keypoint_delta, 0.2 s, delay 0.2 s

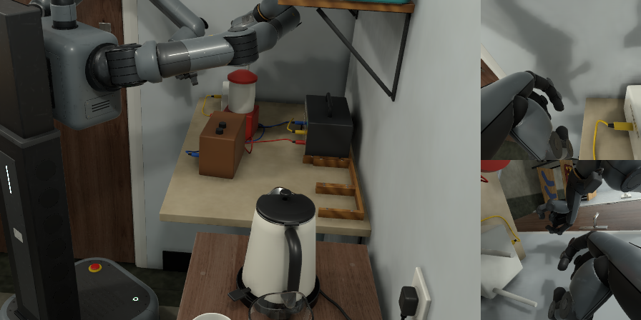R 33 564 1863, 0 78 63, -99 10 -12, 14, tips 17 25 107, 26 67 109, 6 44 75, -13 40 67. L -133 693 1829, 29 94 17, 48 1 -88, 11, tips 17 -27 108, 26 -66 109, 6 -44 75, -13 -40 67. Base. Camera 798, 2 48 88, 100 -5 0

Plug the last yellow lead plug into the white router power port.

done
